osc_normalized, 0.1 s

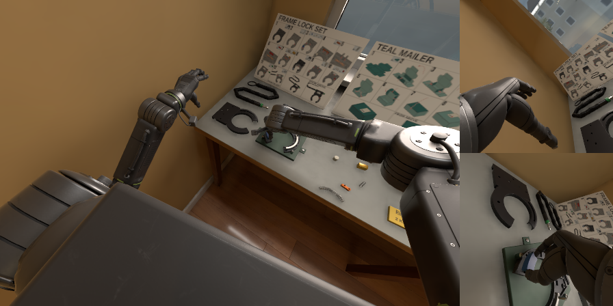R 580 58 828, 6 -18 -98, 89 46 -3, 16, tips 11 20 104, 13 59 105, 5 38 53, -9 36 47, -18 35 43. L 520 312 997, 70 0 -71, -71 -1 -70, 81, tips 13 10 103, 18 -89 104, 3 -90 105, -11 -90 102, -24 -88 86. Base. Camera 117 30 1363, 49 22 -84, 40 -91 0

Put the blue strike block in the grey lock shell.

[0.007, 0.002, -0.002, 0.041, 0.051, 0.020, 0.97, 0.000, 0.000, 0.000, 0.000, 0.000, 0.000, 0.000, 0.000, 0.000, 0.000, 0.000, 0.000, 0.000, 0.000, 0.000, 0.000, 0.000, 0.000, 0.000, 0.000, 0.000, -1.00, 0.000, 0.000, 0.000, 0.000, 0.000, 0.000, 0.000, 0.000, 0.000, 0.000, 0.000, 0.000, 0.000, 0.000, 0.000, 0.000, 0.000, 0.000]
